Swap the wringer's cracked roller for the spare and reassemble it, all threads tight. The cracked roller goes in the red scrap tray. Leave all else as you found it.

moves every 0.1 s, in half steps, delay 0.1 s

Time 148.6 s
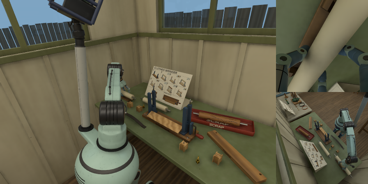C527 R453672593518597516572476565058t500466652i533520648m467520648e455584501

R529420458
R543422440498500501500
R552422428498500504500
R559418421496500505500
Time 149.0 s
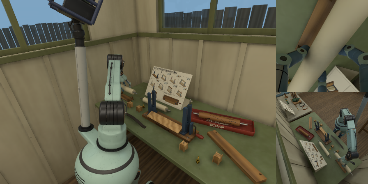C527 R460654584518597516572476565058t500466652i533520648m467520648e462559490

R560416418495500503500
R560418418495500503500
R558420419495500503500
R560416418493500505500
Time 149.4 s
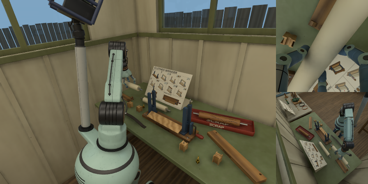C527 R471639569515598515572479566058t500465652i533520648m467519648e468545479

R558418419493500505500
R558420422493500505500
R556426423
R558438422495502503500
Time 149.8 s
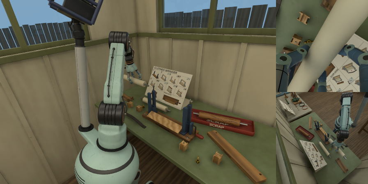C527 R486621550512599512573483567058t500466652i533520648m467519648e475529458

R561452417493500505500
R565468415492500506500
R566482414493500505500
R570490406493500505500
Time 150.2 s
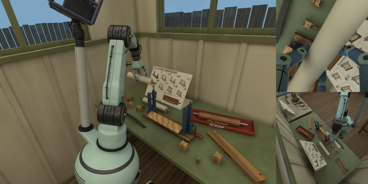C527 R499613532509599508573488567058t500466652i533520648m467519648e478522444

R572492402495500506500
R574492401493500505500
R574492401493500505500
R574494401493500505500
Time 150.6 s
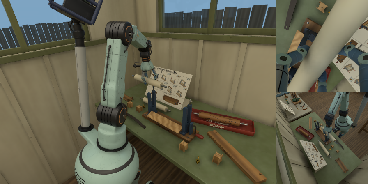C527 R515613511505600505573493567058t500466652i533520648m467519648e478519432

R574494401493500505500
R574494403
R570494406495502503500
R558504419
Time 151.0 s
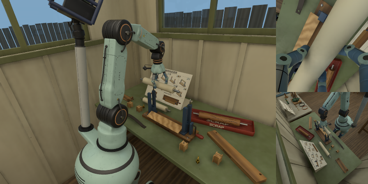C527 R529612492502600503574497568058t500466652i533520648m467520648e477517427

R548518436496500501500
R532540462
R516556481
R505554494
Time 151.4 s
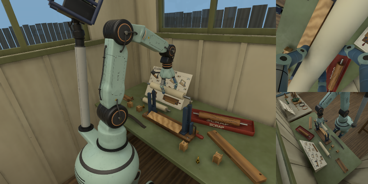C527 R540617478501600501574499567058t500466652i533520648m467520648e479518427

R502540499
R500520500
hold
hold
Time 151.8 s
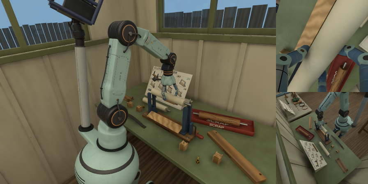C527 R541627478501600500574499567058t500466652i533520648m467520648e482519430

hold
hold
R502498503
R507502507
R506514505
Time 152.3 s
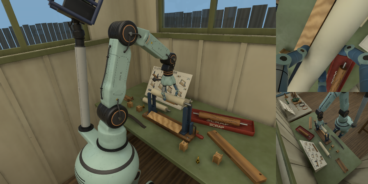C527 R541628478501600500574499567058t500466652i533520648m467520648e483519430

R501528502
R499548498
R500564500
R500574500
